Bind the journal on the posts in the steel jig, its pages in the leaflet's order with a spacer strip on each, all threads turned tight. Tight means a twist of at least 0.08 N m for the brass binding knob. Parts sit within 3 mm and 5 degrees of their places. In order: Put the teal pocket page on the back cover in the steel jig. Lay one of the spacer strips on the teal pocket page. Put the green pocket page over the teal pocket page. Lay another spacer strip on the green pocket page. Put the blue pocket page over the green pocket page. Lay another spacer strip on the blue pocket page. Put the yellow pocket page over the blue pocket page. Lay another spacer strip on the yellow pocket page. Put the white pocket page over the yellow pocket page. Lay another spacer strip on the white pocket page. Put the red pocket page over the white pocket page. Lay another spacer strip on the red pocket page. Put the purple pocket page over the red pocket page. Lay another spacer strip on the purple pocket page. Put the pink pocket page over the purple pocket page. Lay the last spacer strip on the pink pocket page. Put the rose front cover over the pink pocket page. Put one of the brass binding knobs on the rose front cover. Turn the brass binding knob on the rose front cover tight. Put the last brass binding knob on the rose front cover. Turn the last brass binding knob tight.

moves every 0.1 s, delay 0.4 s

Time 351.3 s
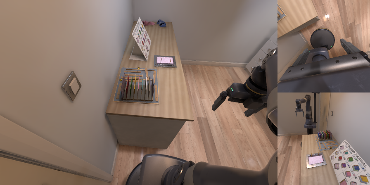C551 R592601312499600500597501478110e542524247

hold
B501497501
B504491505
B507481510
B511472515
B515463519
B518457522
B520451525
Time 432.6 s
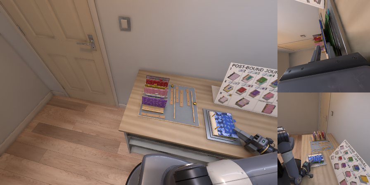C551 R643668321441515579520598496023e632588267

R504477507494497492500
R494470513492495488500
R486468516490494487500
R482473518490494487500
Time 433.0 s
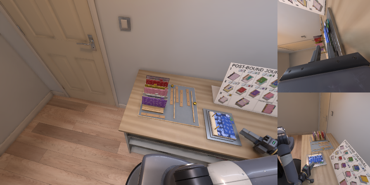C551 R654665319441518579523597494023e633590265

R480479522490494486500
R477487526490494486500
R475494527490494486500
R475500529490494486500
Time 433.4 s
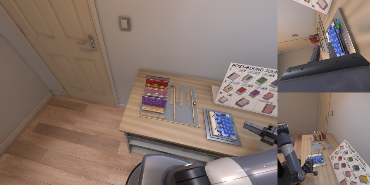C551 R649653326440539570541590484028e625571271

R474503530490494486500
R473504531490494486500
R473504531490494487500
R473504531490494487500
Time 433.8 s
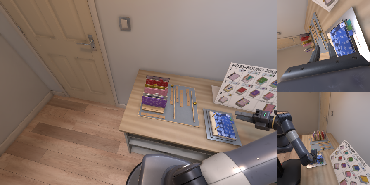C551 R640650336444559558558578477028e615560278

R474503532490494486500
R474503532490494486500
R474503531490495486500
R474503531491495486500
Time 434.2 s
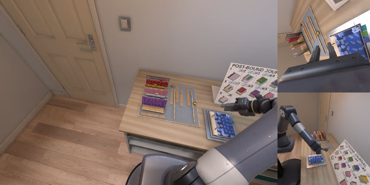C551 R627652352455580541577558472028e600551290

R474503531491494486500
R474506532490494486500
R474510532490494486500
R476519530491495488500
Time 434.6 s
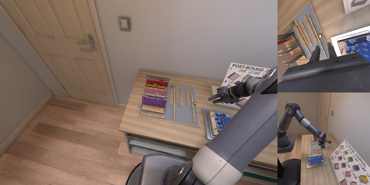C551 R616654366471592524589536472028e588549300

R477527528492495489500
R481532523494496492500
R486531517497498494500
R490525512498499496500
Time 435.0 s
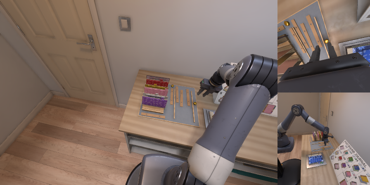C551 R605659380489599508596513477028e579554312

R494515507499499498500
R497508502
hold
hold
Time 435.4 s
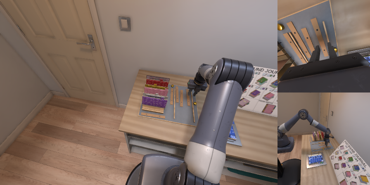C551 R598672388499600501598501480028e574564323

hold
hold
hold
hold
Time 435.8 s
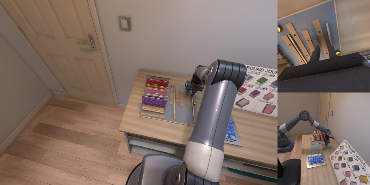C551 R597674389499600500598501481028e574566324

R501499498
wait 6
R498506501
R497512502500500499500
R497512501
R499508500
R500504499
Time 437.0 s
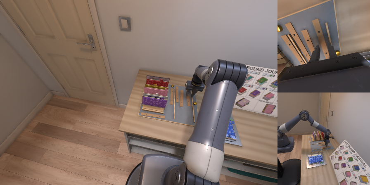C551 R598674388499600500598501481028e574565324

R500502499
hold
R500500499500500500472
R500499499
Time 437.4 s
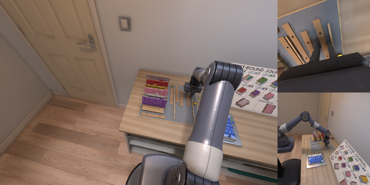C551 R597679389500600500598500481028e574568326

hold
hold
hold
hold
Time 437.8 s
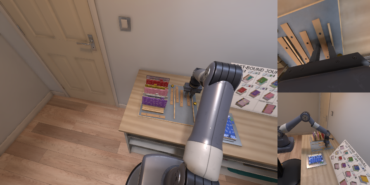C551 R597680389500600500598500481020e574569326

R500487499
R501474497
R504467488
R508468476
R512475464500501500500
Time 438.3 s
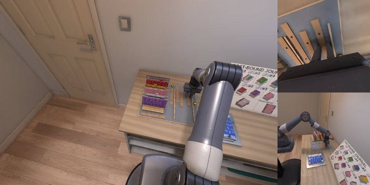C551 R597679389500600500598500481019e574567326

R515484456
R516488454499501501500
R516488453
R516489453500501500500
